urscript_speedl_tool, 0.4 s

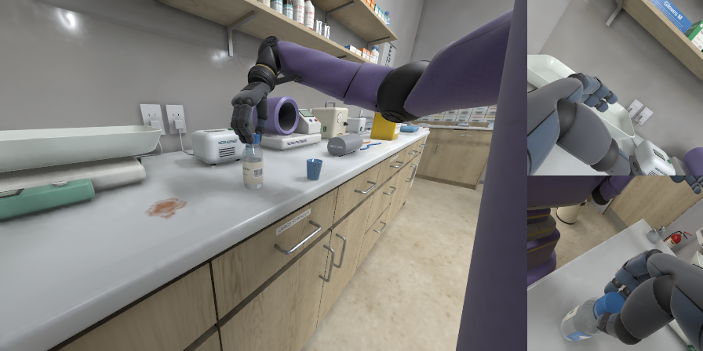R -24 49 394, 0 100 -1, -60 -1 -80, 22, tips 17 21 105, 26 59 107, 7 59 107. L -230 -98 109, 34 13 93, 93 8 -36, 83, tips 17 11 104, 26 -92 107, 7 -92 107. Camera 171, 0 34 94, 100 0 0

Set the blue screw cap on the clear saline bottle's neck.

speedl(in_tool([0.004, 0.001, 0.029, 0.00, 0.00, 0.00]), a=5) # right
rq_move(232) # right
set_thumb([0.000, 0.000, 0.000]) # right
set_index([0.000, 0.000, 0.000]) # right
set_middle([0.000, 0.000, 0.000]) # right
speedl(in_tool([0.000, 0.001, -0.001, 0.00, 0.00, 0.00]), a=5) # left
rq_move(0) # left
set_thumb([0.000, 0.000, 0.000]) # left
set_index([0.000, 0.000, 0.000]) # left
set_middle([0.000, 0.000, 0.000]) # left
